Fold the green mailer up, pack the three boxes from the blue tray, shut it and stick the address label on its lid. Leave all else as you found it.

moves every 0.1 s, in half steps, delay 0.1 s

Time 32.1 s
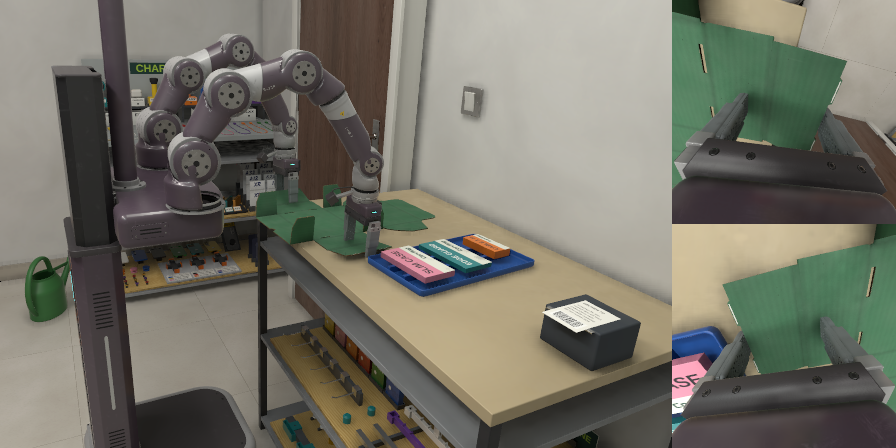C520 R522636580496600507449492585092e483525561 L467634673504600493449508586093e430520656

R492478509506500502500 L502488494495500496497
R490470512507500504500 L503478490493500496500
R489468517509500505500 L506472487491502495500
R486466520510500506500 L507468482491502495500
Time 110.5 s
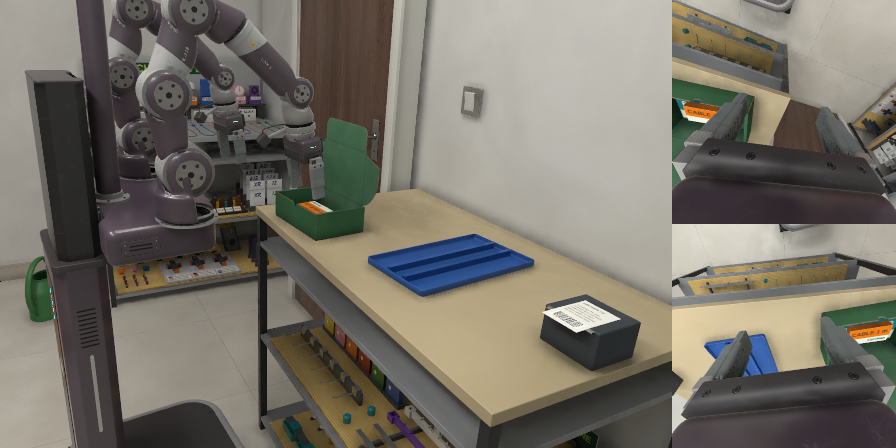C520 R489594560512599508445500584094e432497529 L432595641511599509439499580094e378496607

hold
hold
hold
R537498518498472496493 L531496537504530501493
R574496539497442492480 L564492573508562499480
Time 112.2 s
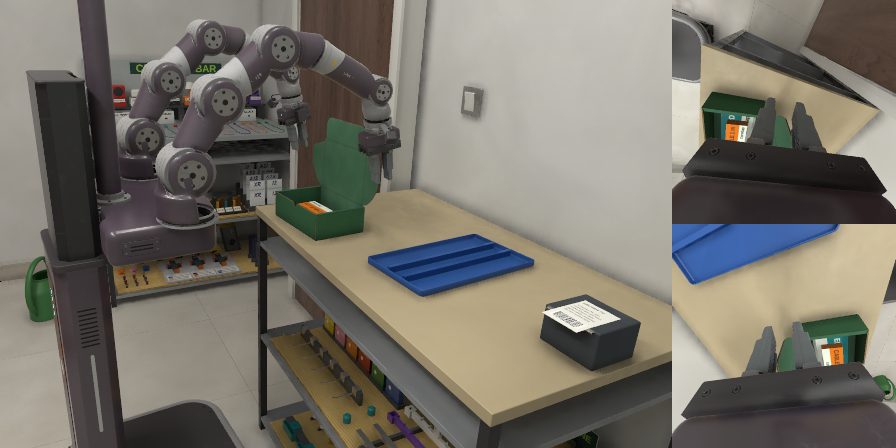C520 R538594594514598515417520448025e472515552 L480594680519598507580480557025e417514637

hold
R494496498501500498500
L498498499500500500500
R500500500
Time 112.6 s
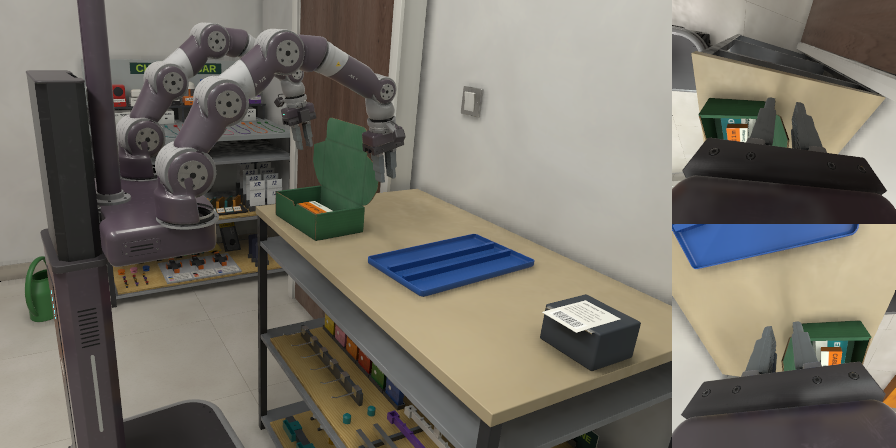C520 R538593594514598516418521446025e472515552 L481593680520598507581479554025e417514637

hold
R497498503 L502498494500502500500
R484496528498496499500 L523496473503508500500
R472496552498492499495 L546496450503514500495
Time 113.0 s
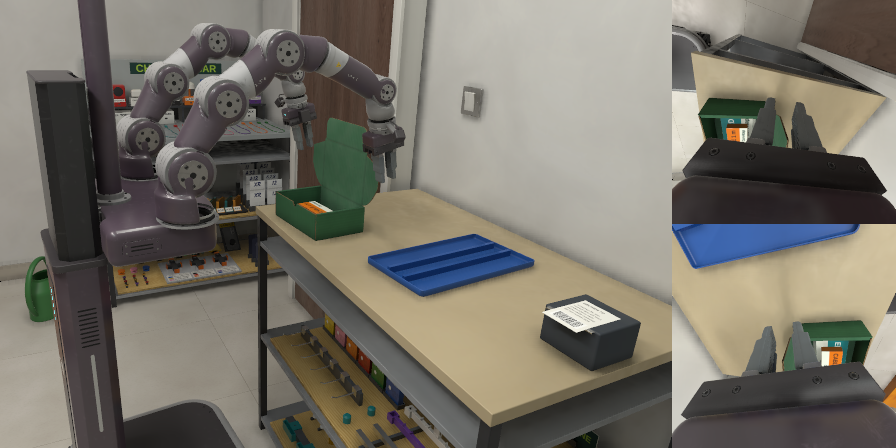C520 R538593596514598516419521446025e472515554 L482593680520598507582480553025e418514636

R466498555 L544498443502512501500
R470498545 L529498451500504500496
R479496524500500500496 L515496470500500500496
R492496506 L502496488500500500496
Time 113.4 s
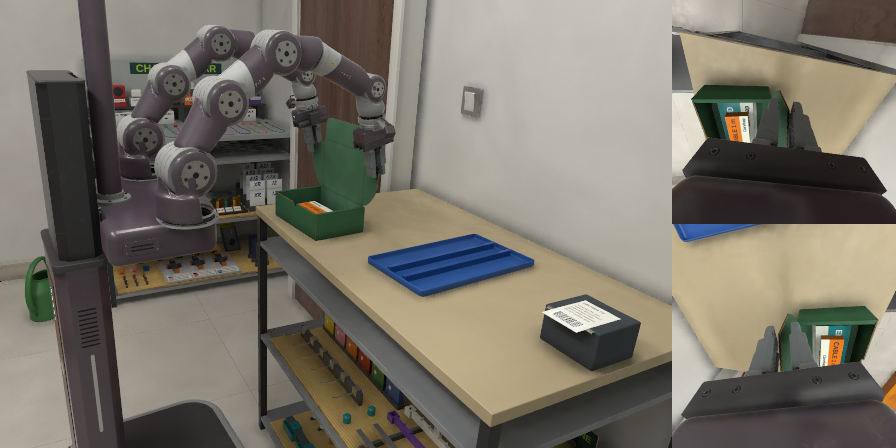C520 R531593606514598515420521443016e469515558 L491593669520598507585479548016e422515632

R498498499503500500496 L498500499498500499496
L498500499498500499496
R498498499500500500497 L498500499500500500497
L498500499500500500497
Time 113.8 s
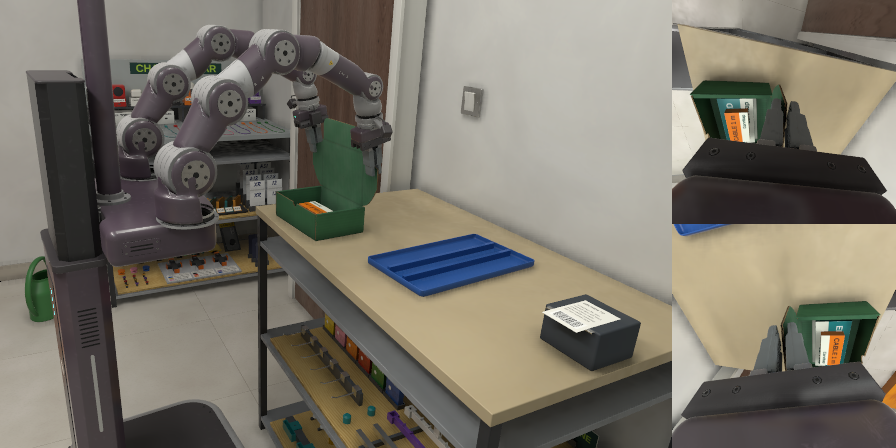C520 R531593606514598516420521443010e469515558 L491593669520598507585479548009e422515632

R498498499500500500497
hold
L497498500501502498497
hold
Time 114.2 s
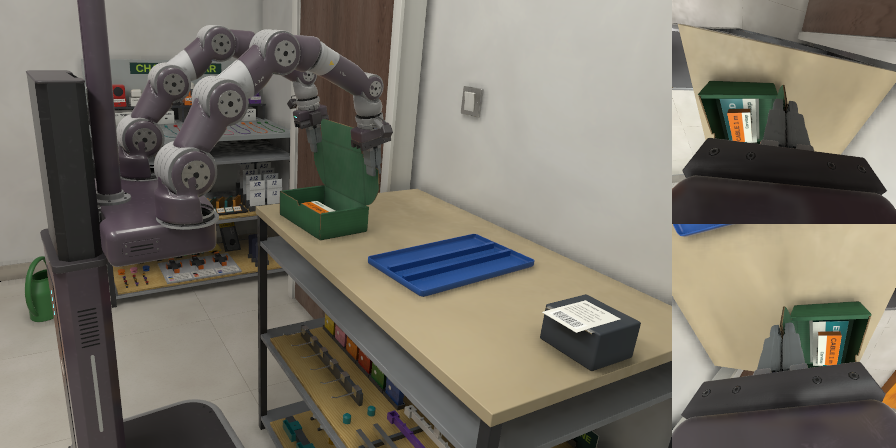C520 R531593606514598515420520443006e469515558 L491593669520598507585480548006e422515632

R498498499501500498497
L498498499501500498506
R497498497 L497500497501500498506
R493498496500500500506 L494500495
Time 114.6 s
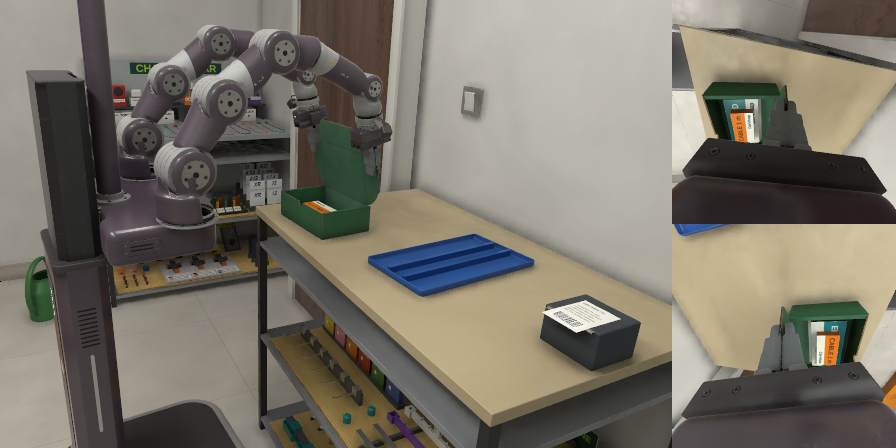C520 R531593606515598516420521443006e469515558 L491593669520598507586479547003e421514632

R490498494 L490500494
R488498492 L488500492
R487498491 L487500491500500500506
R487498491 L487500491
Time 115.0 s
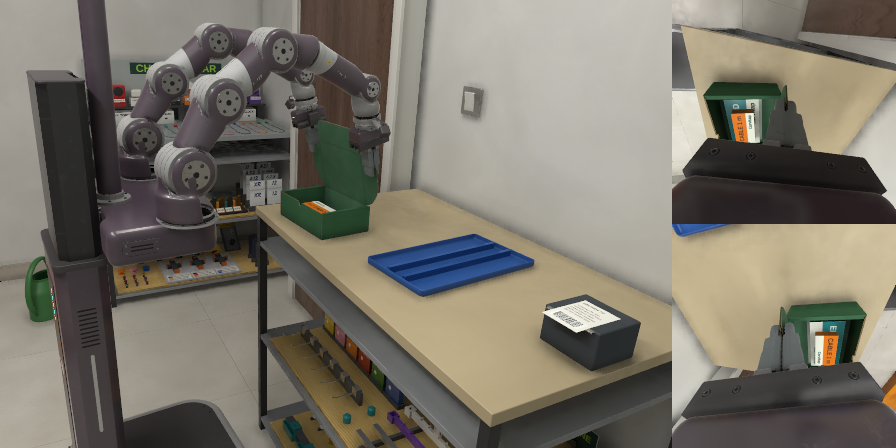C520 R529593605515598516420521443006e468513556 L489593667520598507585479548003e420513631

R485500493 L487500491
R484500491500504500500 L485502490500496500500
R481502489506524502500 L482504487495476496500
R476502488512548505500 L477506483492450491500
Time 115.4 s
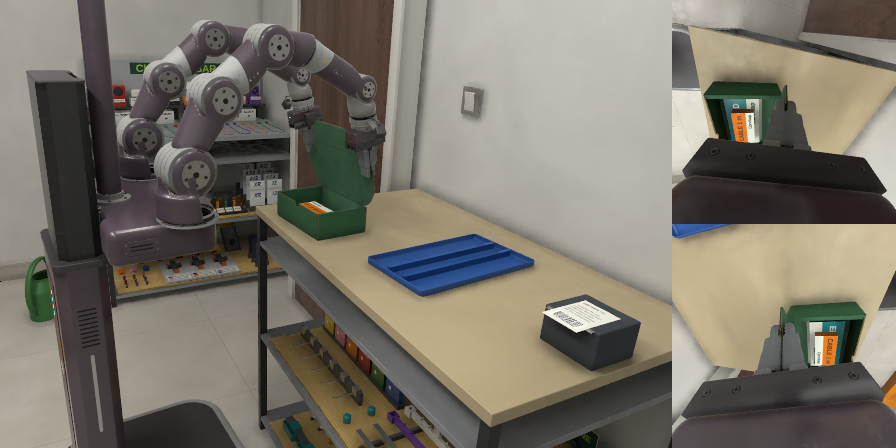C520 R526594603515598516419522446006e465511555 L486593666521598507583478551003e417511629

R468506488516570506500 L474508475489430488500
R464508490519578506500 L474510472485422487500
R467506496517568504500 L481508473486432488500
R473506501515554505500 L487506476489444491500
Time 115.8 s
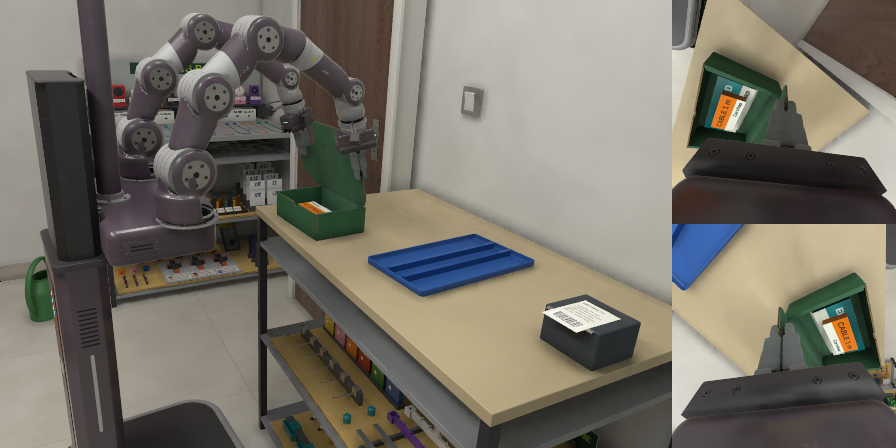C520 R520595601521596519403522496006e459507551 L481595661526596512545477587003e411507625

R478506505513548506500 L493506478489452491500
R478506505513546506500 L494506479489454491500
R478504507513546506500 L497506479489454491500
R478504510515546505500 L497506479489454491500
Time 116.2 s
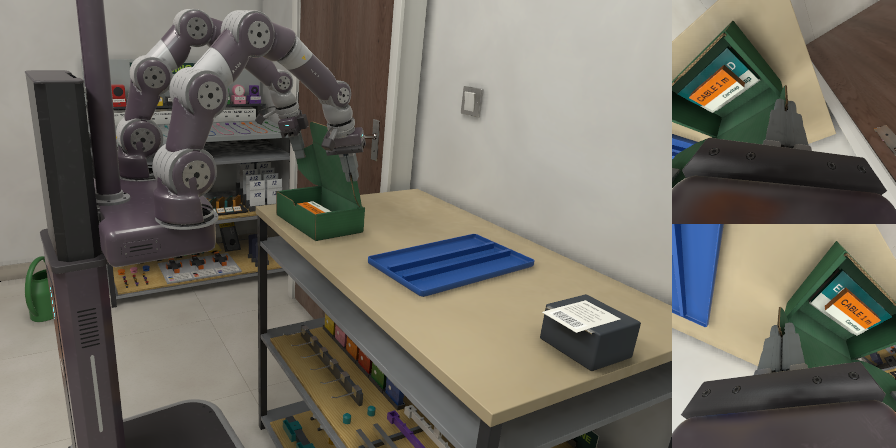C520 R516596601525595520407517533006e456506551 L480596657528595515508482598003e409505622

R478504510515546505500e489490504 L500506479489454491500e498502493
R480504512515544505500e496494505 L500504479489454491500e501492490
R481504513515546505500 L503504479489454488500
R483502514516546506500 L505504478489454488500
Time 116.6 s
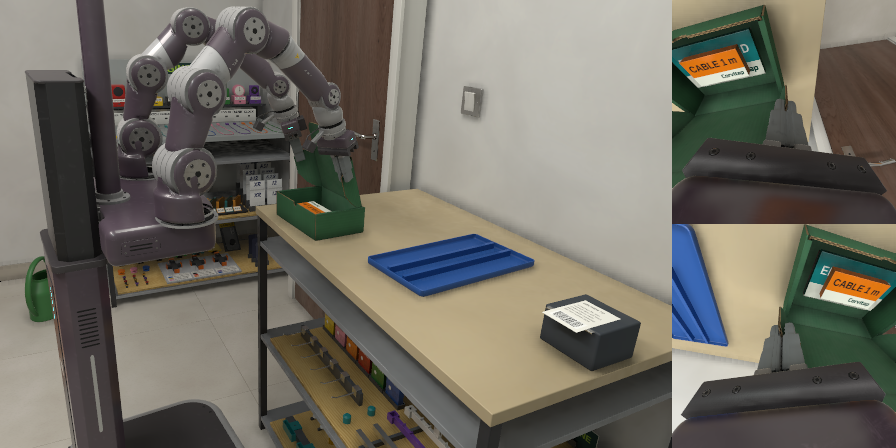C520 R512597603529594520424509564006e453505551 L480597653530594518472491595003e409504620

R483502514516544506500 L505502478488454490500
R485504511516542503500 L504504480491458489500
R483512501516528490500 L495512485503474481500
R479520490518510476500 L483520486514492475500
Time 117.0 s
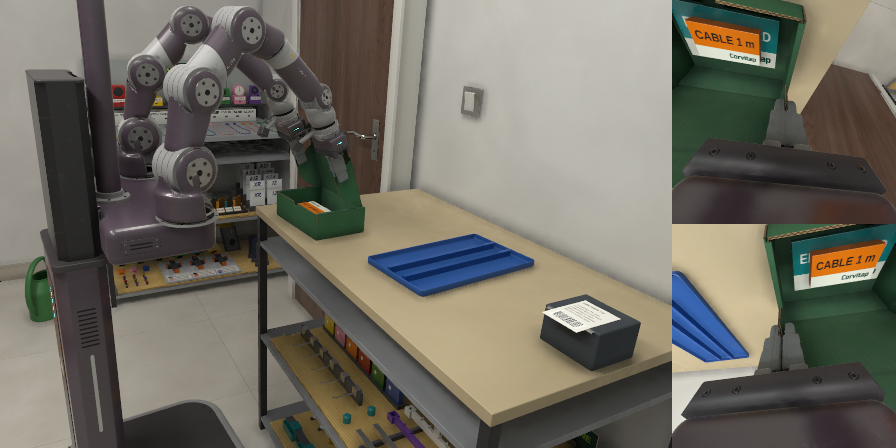C520 R509598605534592521449499586006e450504551 L481598649533592523442500581003e407504617

R476522488518498473500 L480522486516502475500
R478522489515496476500e479514482 L480522486515502476500e454536480
R482520493511496481500 L486518488513502482500
R488514498508498491506 L494512495
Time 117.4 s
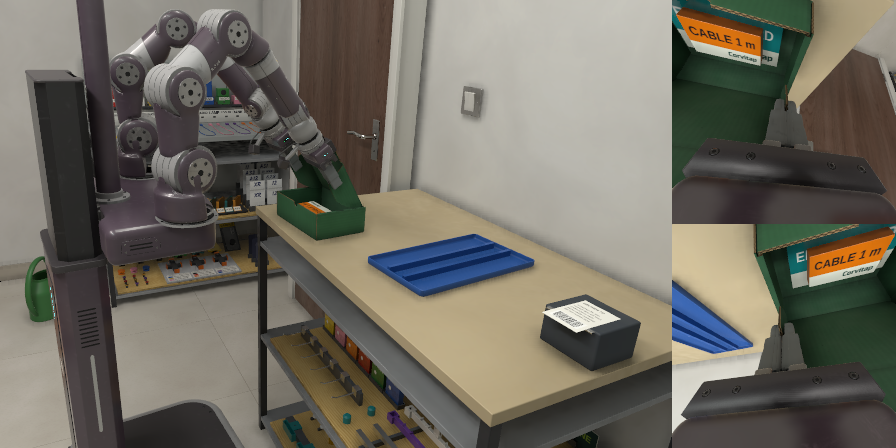C520 R506603603550581531448499586004e444508546 L477603646550580533443502582003e398511612

R496506499503500500506
hold
hold
R500504500500500500506
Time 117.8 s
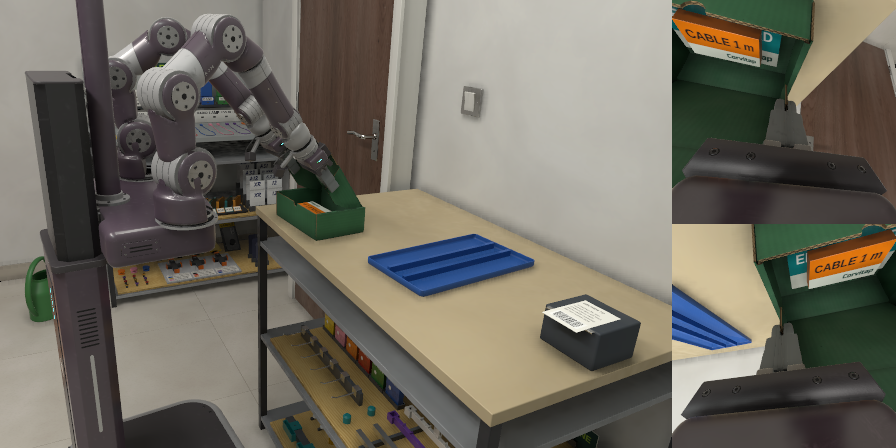C520 R505603603552579534448498585002e443509545 L476604646552579534443502582003e397511612

hold
hold
R502502501499500502515 L501500498500500500490
R503498500
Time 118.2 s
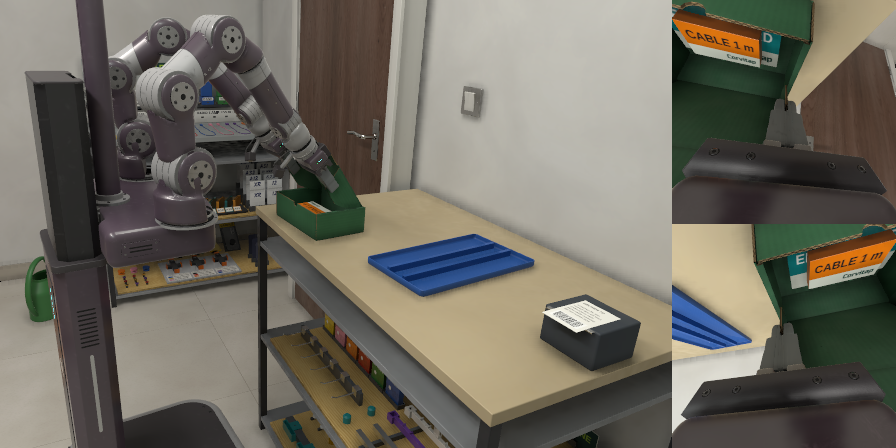C520 R505604602552578534448498585002e443509545 L476604646551579534443502582003e397511612

R491478489492496506500
R474454478487490510500
R475450468485488511500
R497464463484490513500
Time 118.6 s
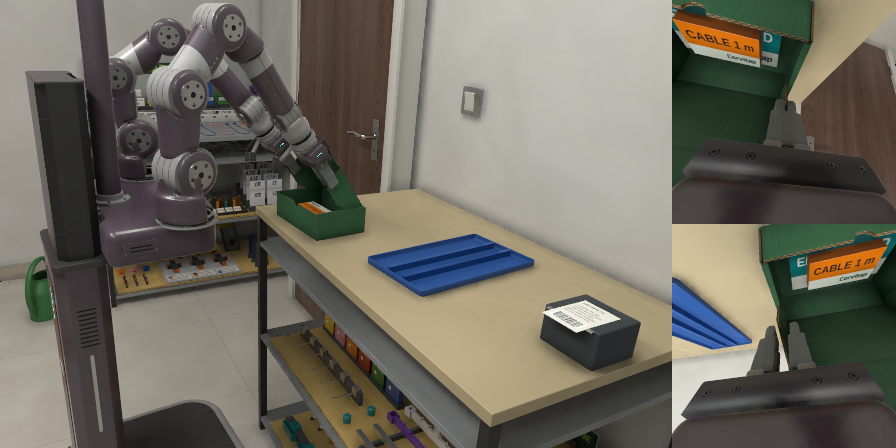C520 R502597600547583531444501583017e442498544 L477604646552579534443502582002e397511612

R517476462483490514500
R525478461481486516500
R534476458479484519500
R539480470477474515500
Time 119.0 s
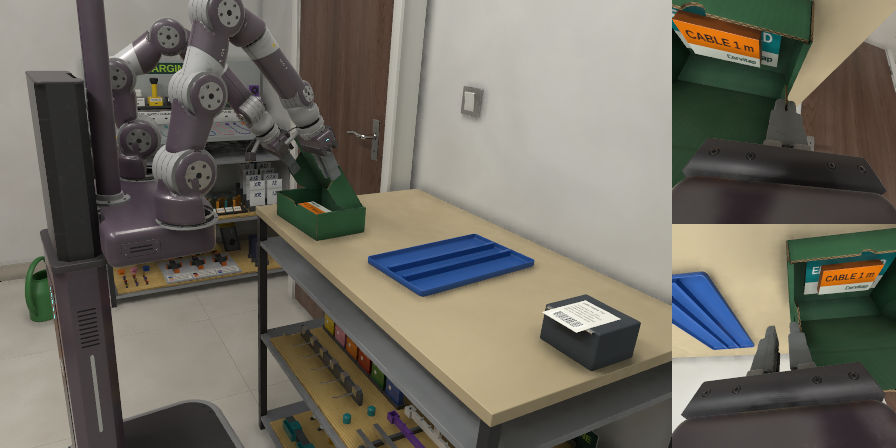C520 R505592591535591523436505577017e444497541 L477604646552579534443502582002e397511612

R545490499478456505500
R551498523478440495500
R555502534477434491500
R555502537478434489500
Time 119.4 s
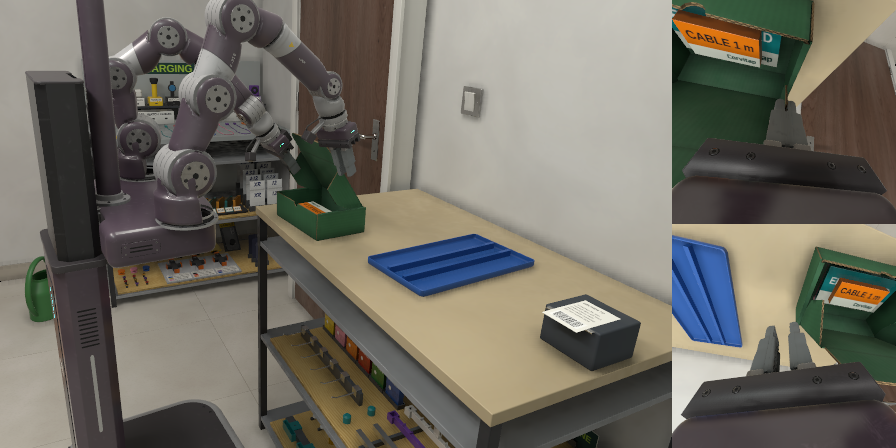C520 R516590593526595518414515548017e454501547 L477604646552579534443502582002e397511612

R554502538479436490500
R546502547482434490540
R535504564488434492540
R523506578491434495540
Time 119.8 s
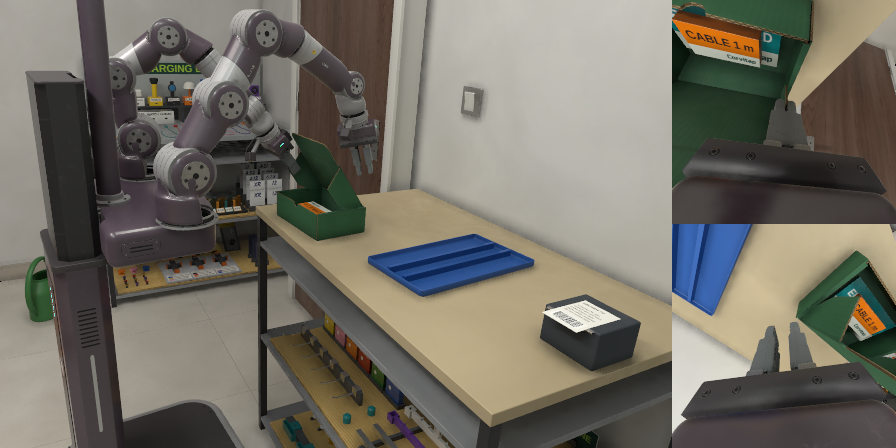C520 R527591603523596517403524499046e464509555 L477604646552579534443502582002e397511612

R514508585494432495536
R494508587497440497500
R461506585503458500500
R444508568504478501500
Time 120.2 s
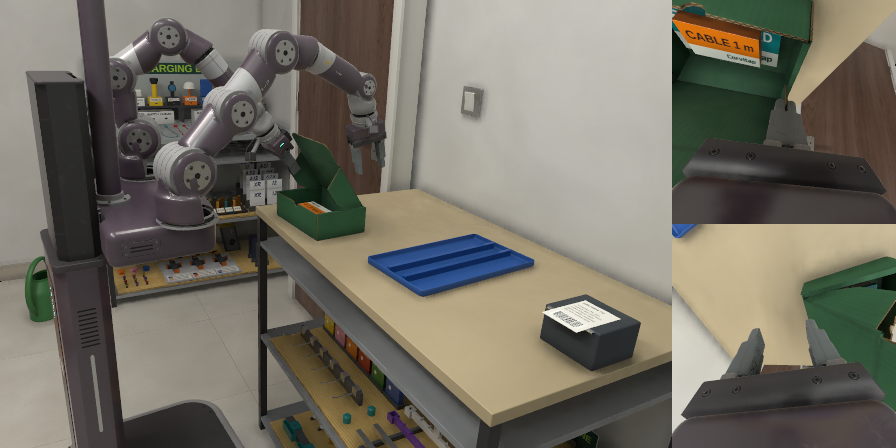C520 R527593621515596522414524455080e469517565 L477604646551579534443502582002e397511612

R448510540503490500500
R463510516 L500500500500500500516
R480504504 L502500501
L494484498499502504500
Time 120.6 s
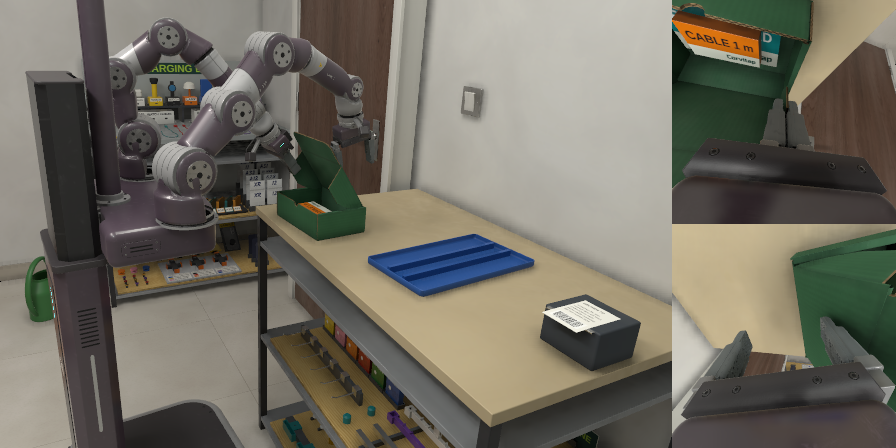C520 R518595628514596524417525450093e465516567 L477604646551579534443502582018e397512612

L473456488498508514500
Re503502503 L455444488497512521500e483428499
L450460510496516526500
L451478532495520527500
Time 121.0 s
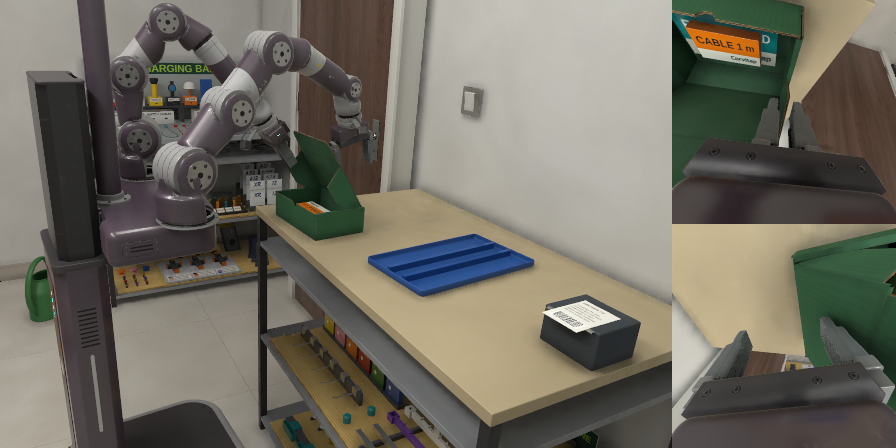C520 R518595628513596524417524449093e465516567 L471595645544585529449497586018e395499612

L451486545494522529500
L446486551493524533500
R491506495 L441490526497538534482
R478518486 L442494479502560531500
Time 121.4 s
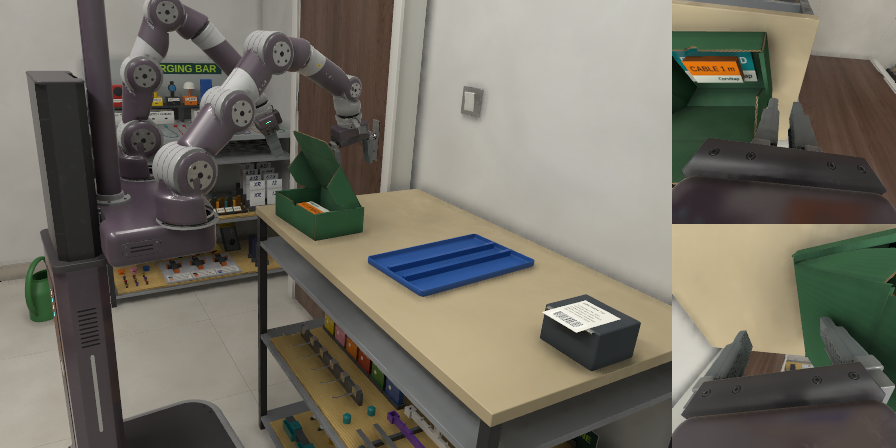C520 R518595628513596524417524450093e465516566 L460592654529594518467492594018e393497616

R470532480500500503500 L444498442506574526500
R470540480498500506500 L449500427508578528500
R475544484496500507500 L463502426506576524500
R479550487496498507500 L485502432501570514500
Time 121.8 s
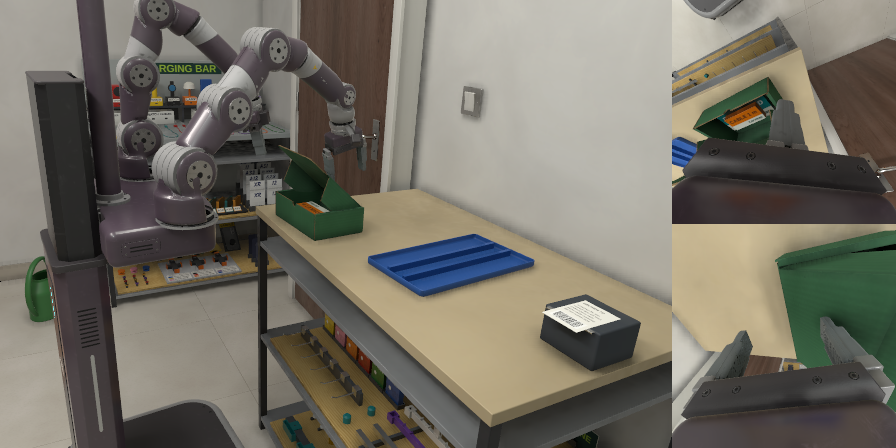C520 R512602625511597523417521449094e464515566 L449592642516598510521486597000e388496611

R483552489495498509500 L498502435496564507500
R490550494494498510500 L502502433493562505500
R494542495494498508500 L503502432495564503500
R497526497 L506502429495564503500
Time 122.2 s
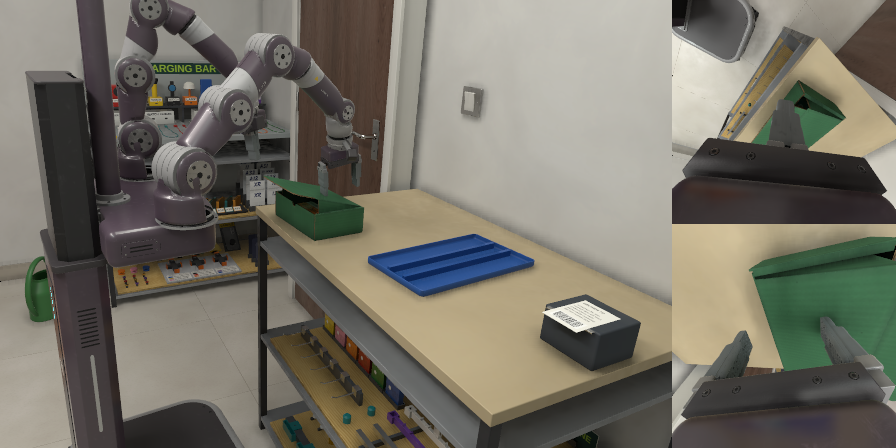C520 R509613623503598519416512447094e467520569 L449593629514599501564490576000e387496609

R507496504501500498493 L520514425495548503500
R525458514 L543536421497524503500
R542456531515500505460 L545540435
R549488550534502516460 L523520467
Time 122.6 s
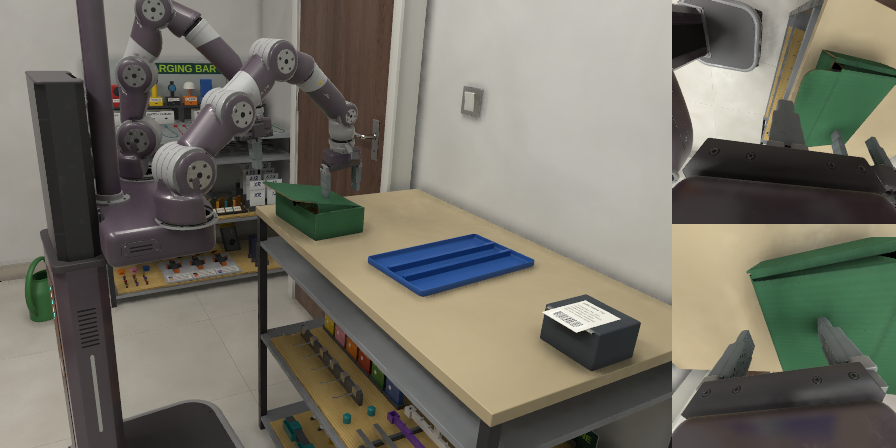C520 R512609625502598520416512447073e470521570 L455598613511599496583493555000e397498608

R543524555537502518460 L503504490
R523556544519498511460
R501564524506498505460
R482548509502500501488
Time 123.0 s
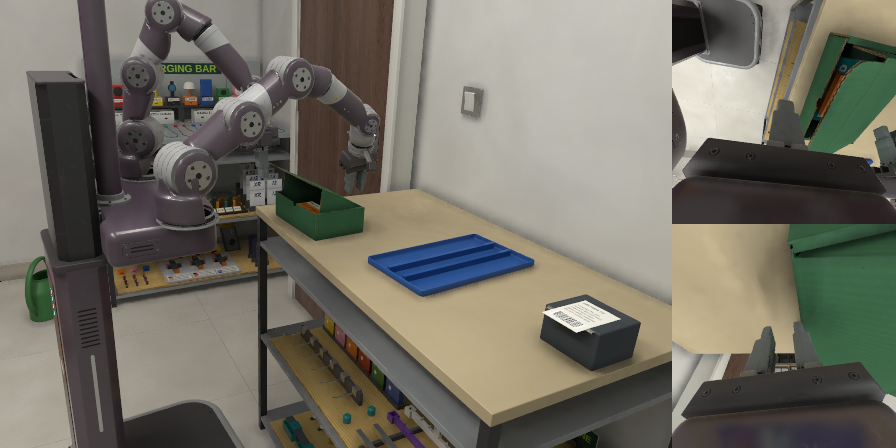C520 R519617635491593536414511449000e478533573 L457600611511599496583493555000e397498608

R479524497
R488508495
hold
hold
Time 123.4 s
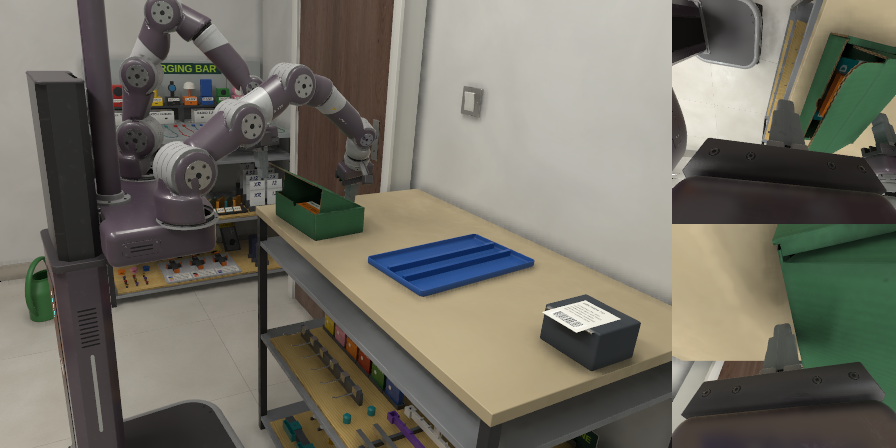C520 R516622635491593537414512450000e478533573 L457600611511599495583493555000e397498608

hold
R497498497 L513492500492502509500
R494498498 L526484501486504520500
R495498496 L533480502485504524500
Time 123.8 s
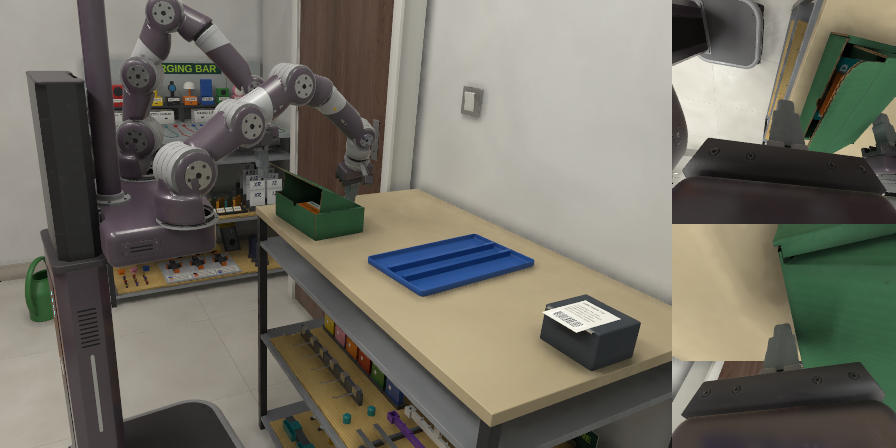C520 R516622635491593537414512450000e478533573 L459599611506599491584499554000e402499610

L531488503487502521500
R497498497 L523502507492502512500
L513518506
L500532500
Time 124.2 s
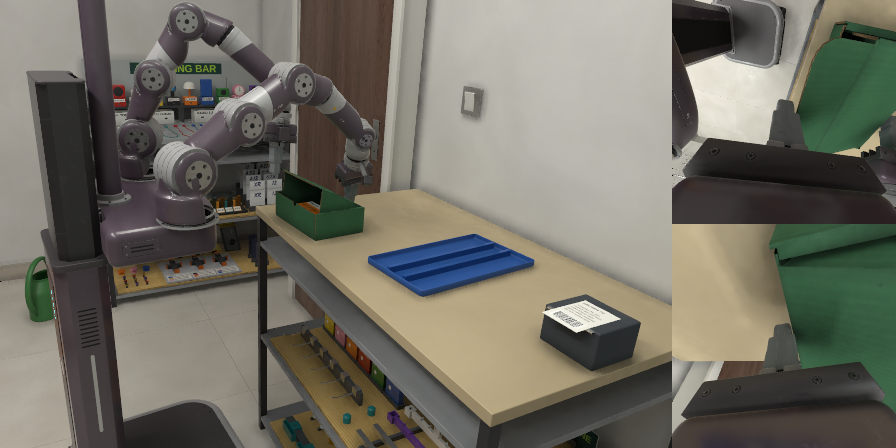C520 R516622635491593537414512450000e477532573 L465598612494598484584514552000e412503612

L493542496501498496500
Re502504501 L497552497507498485500e511500496
L504554501513498479500
L515548507514498478500
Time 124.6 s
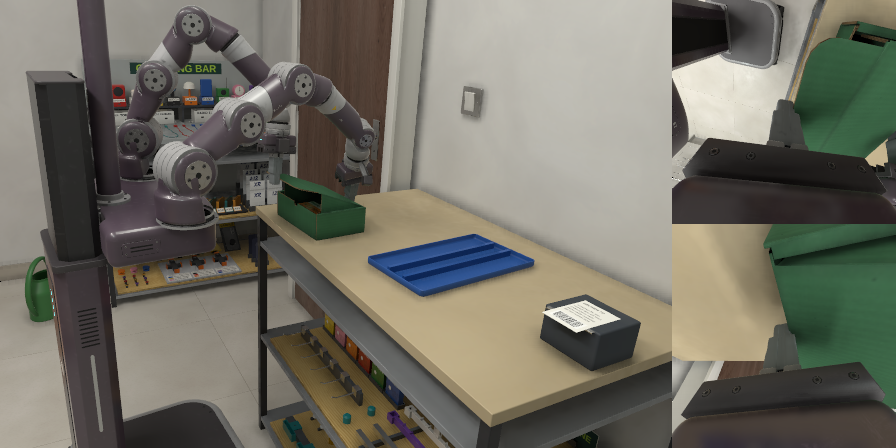C520 R516622635492593537414512450000e478533573 L464608612499599487584508553000e414504612

L525538514513498479500
L538528520509498484500
L543522524506498490500
R494498498499502502500 L542516525
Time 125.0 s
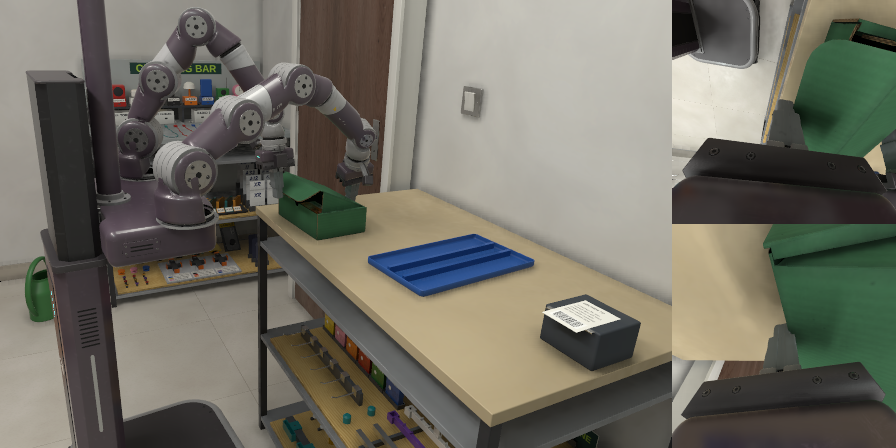C520 R516622635492593537415512450000e477533573 L469616615510599494584495554000e418506612

R494498498 L542510525
L543506526
L528500519
L490490494
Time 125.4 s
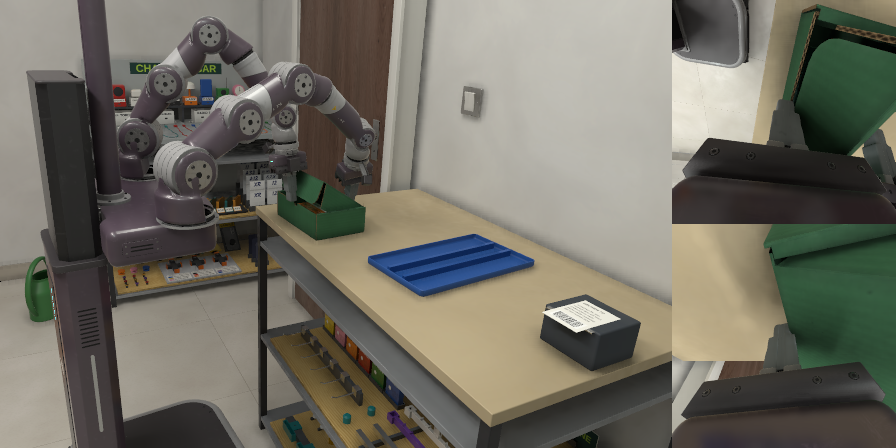C520 R516622635492593537414512450000e477532573 L478618620511599495583493555000e424510615

L458478472
L446460465
L451448468
L460444476
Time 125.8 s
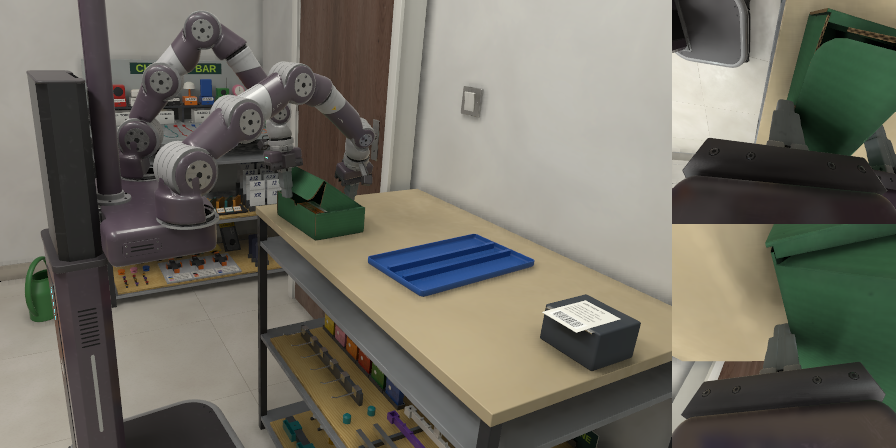C520 R516622635491593536414512450000e477532573 L470612615512599495583492555000e413503611

L478446486
L502452501
L517462511
L513480509
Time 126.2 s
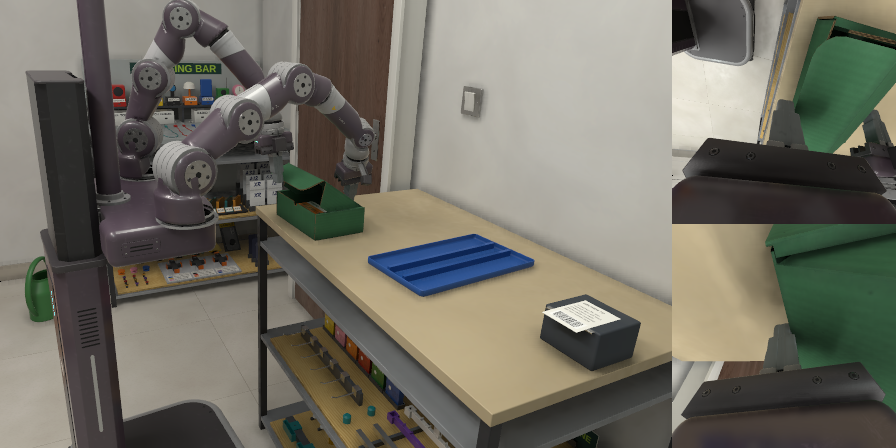C520 R516622635491593536414512450000e477533573 L468602614512599495583492555000e407500610

hold
hold
hold
hold
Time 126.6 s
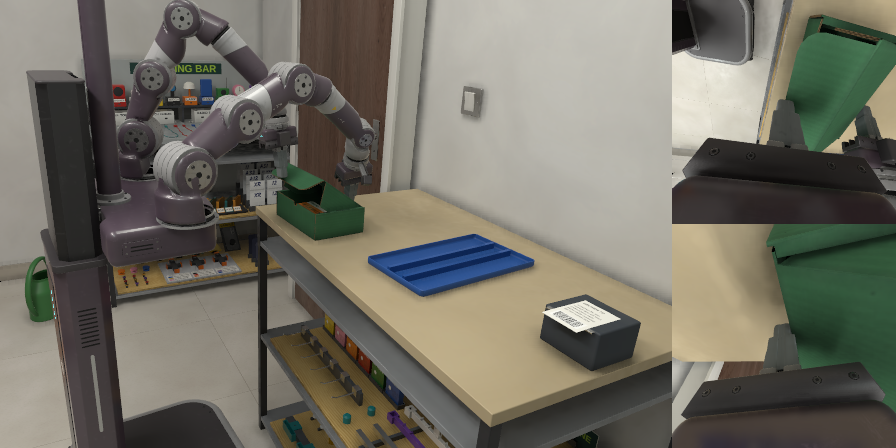C520 R516622635491593536414512450000e477532573 L469600615512599495583493555000e407500610

hold
R497498497 L497498497
hold
hold
hold
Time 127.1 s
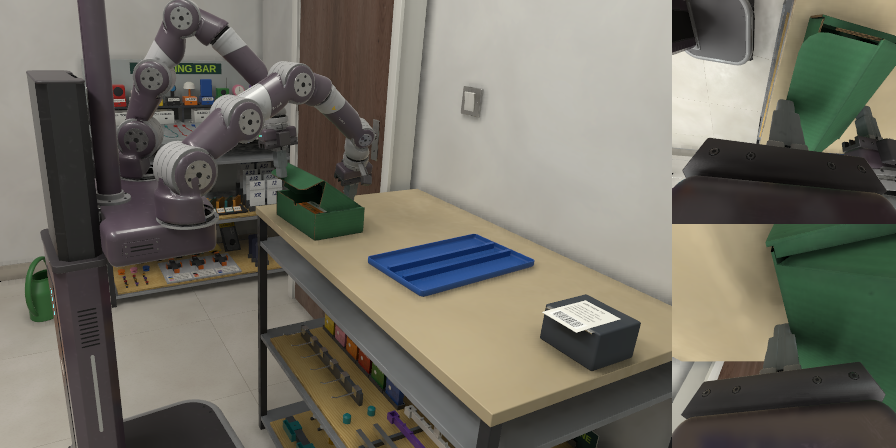C520 R515622635491593536414512450000e477532573 L469600615512599495583493555000e407500610

L509504508500502500500
L520510514500504500500
L520520514
L517526511
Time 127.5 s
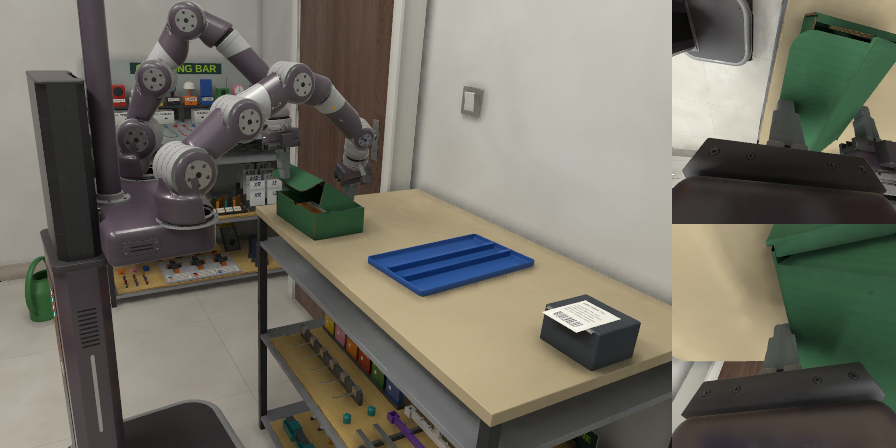C520 R515622635491593536414512450000e477532573 L472603617512599495584493553000e411502612

L517530511
L519528511
L522524514
L525520516
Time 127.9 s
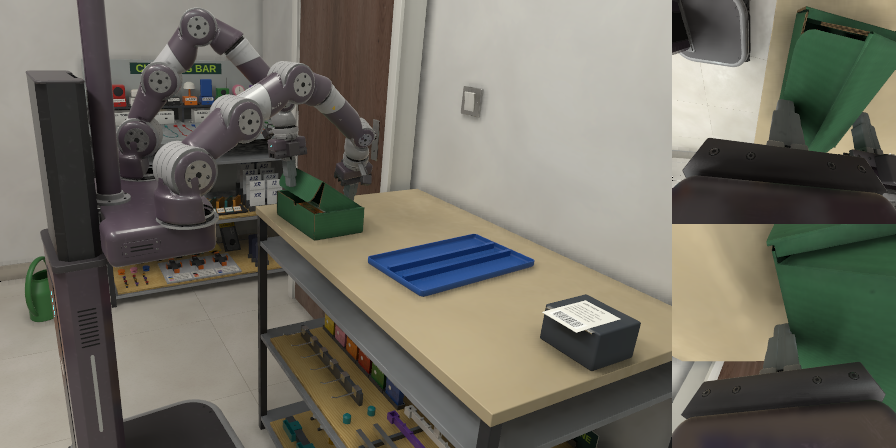C520 R515622635491593536414512450000e477532573 L477609620512599495584493553000e418506614

L513524509
L500530500
L491534495
L491534492
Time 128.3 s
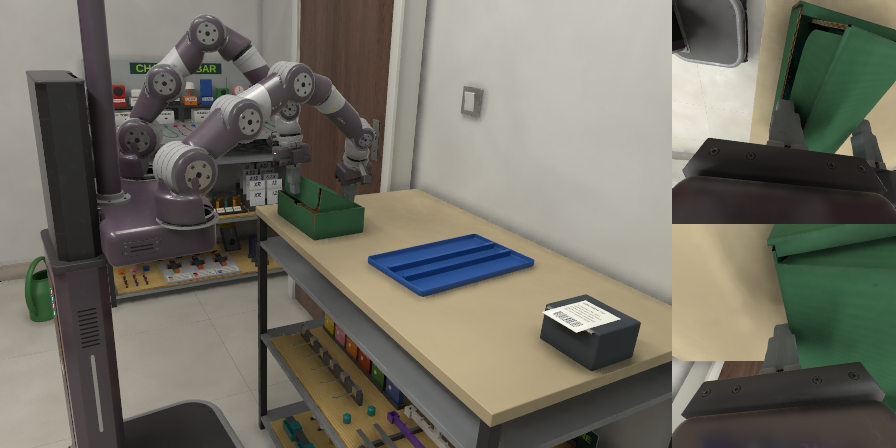C520 R516622635492593537414512450000e477532573 L477615621512599495584493553000e422509615

L494522495
L497504497
L485484490
R496498499 L472462481
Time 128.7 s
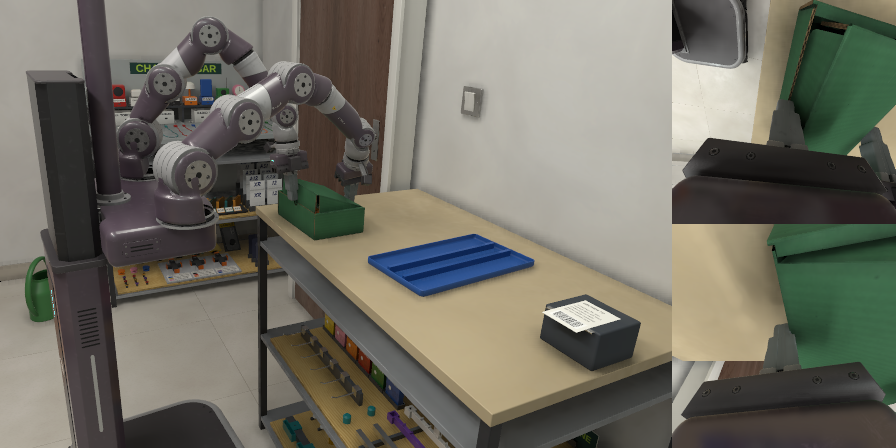C520 R516622635491593536414512450000e477532573 L476617619512599495584493553000e421509614

L475430484
L491410495
L522436514502500501500
L554474533504500501500
